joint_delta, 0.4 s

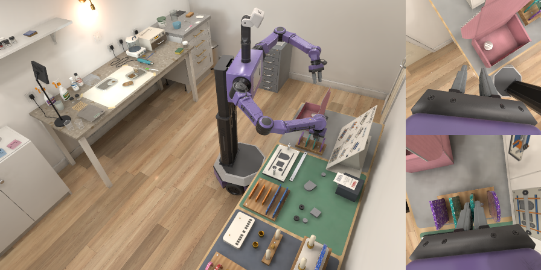R joints 68 44 102 79 64 85 -72, 587 -198 91, 6 30 -95, 98 -18 0, 11. L joints 115 74 60 111 86 67 -40, 518 275 219, 27 -37 -89, -80 -60 0, 30. Torso joints 798. Base. Camera 520 -1615 1461, -35 63 -70, 92 38 -11

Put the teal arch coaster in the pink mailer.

R573528500555506574511490 L500501500500500500500500 B500500500
